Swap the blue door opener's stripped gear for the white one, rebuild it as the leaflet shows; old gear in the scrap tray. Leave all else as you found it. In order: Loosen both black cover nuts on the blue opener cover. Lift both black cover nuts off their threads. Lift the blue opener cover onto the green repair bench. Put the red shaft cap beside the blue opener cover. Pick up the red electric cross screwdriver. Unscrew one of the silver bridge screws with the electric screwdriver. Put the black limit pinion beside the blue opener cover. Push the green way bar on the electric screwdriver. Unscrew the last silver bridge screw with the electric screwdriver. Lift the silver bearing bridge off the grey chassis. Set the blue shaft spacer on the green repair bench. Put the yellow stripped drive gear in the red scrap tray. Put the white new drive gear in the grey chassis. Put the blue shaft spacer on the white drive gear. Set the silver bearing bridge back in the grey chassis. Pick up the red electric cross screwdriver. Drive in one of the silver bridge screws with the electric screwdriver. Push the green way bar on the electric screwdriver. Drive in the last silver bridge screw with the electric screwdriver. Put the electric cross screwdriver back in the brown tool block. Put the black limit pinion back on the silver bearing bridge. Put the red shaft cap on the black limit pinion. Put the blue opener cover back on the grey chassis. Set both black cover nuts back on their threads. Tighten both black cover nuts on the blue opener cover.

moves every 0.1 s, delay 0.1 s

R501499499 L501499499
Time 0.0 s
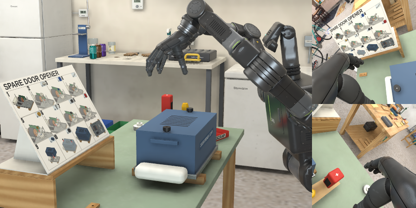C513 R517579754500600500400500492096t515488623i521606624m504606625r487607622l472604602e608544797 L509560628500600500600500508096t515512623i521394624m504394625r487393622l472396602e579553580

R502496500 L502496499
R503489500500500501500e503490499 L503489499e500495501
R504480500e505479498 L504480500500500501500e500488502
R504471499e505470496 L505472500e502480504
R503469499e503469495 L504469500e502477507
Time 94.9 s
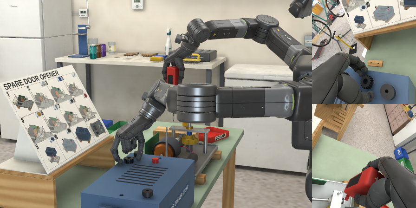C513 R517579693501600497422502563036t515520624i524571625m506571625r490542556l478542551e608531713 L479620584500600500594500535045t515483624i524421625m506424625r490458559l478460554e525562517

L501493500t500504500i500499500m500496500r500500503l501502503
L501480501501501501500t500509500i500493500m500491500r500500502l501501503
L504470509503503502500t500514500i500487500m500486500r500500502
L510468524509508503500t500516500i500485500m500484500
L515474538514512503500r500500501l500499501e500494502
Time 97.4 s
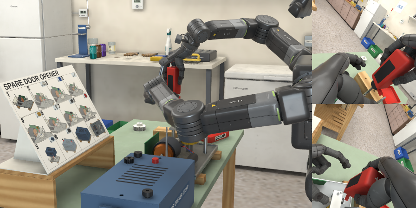C513 R517579693501600497422502563036t515520624i524571625m506571625r490542556l478542551e608531713 L509590682559538571577500436083t515502624i524404625m506404626r490460566l478461559e525585559

L501499498
hold
hold
hold
L506501505
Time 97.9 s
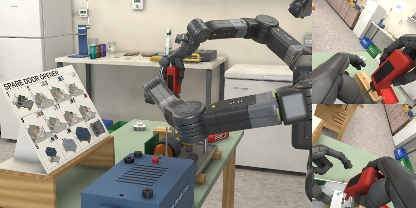C513 R517579693501600497422502563036t515520624i524571625m506571625r490542556l478542551e608531713 L509590682559538572577500437083t515502624i524404625m506404626r490460566l478461559e525585559

L510504511
L514506515
L514506515e503499513
L513506514e503499513
L511504513e504499513
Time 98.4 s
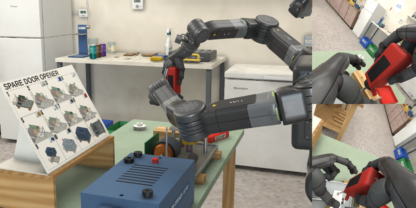C513 R517579693501600497422502563036t515520624i524571625m506571625r490542556l478542551e608531713 L514593689559538571577500436083t515502624i524404625m506404626r490460566l478461559e526585564

R501497498 L505503510
L499501507
L494500504
L493498504
L493498505
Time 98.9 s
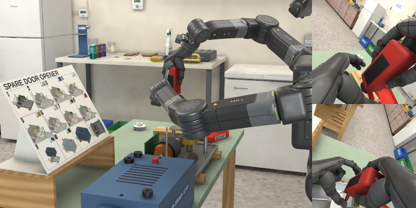C513 R517579693501600497422502563036t515520624i524571625m506571625r490542556l478542551e608531713 L513595694559538571577500436084t514503624i524404625m506404626r490460566l478461559e528586569

L494498504
L496498502
L498498499t501495501
L506497491
L510496483
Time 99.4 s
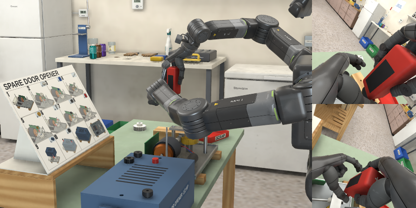C513 R517579693501600497422502563036t515520624i524571625m506571625r490542556l478542551e608531713 L512594695559538572577500437084t515503624i524404625m506404626r490460566l478461559e529586571

L505493477
L494489475
L487487475t500501500
L485487476e494496483
L486488478e495496485
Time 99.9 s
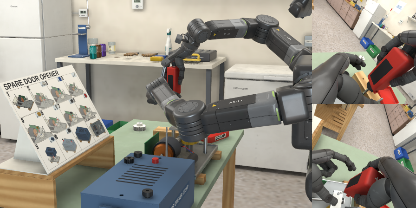C513 R517579693501600497422502563036t515520624i524571625m506571625r490542556l478542551e608531713 L509590684558538572577500437083t515503625i524404625m506404626r490460566l478461559e525585560

L487490480e497497487
L493493487
hold
L501499498
hold
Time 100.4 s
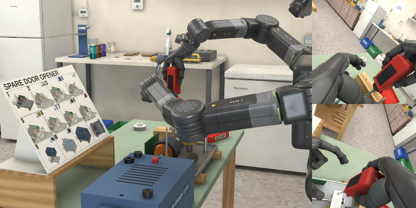C513 R517579693501600497422502563036t515520624i524571625m506571625r490542556l478542551e608531713 L506588679559538572577500437084t515503625i524404625m506404626r490460566l478461559e524584556

hold
R501505498
R501511498
R501514498
R500509498
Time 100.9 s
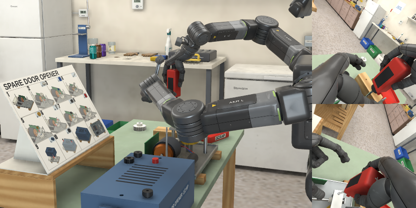C513 R517583693501600497422502563036t515520624i524571625m506571625r490542556l478542551e608532714 L506588679559538572577500437084t515503625i524404625m506404626r490460566l478461559e524584556

R500507498
R501505498
R501505498
hold
hold
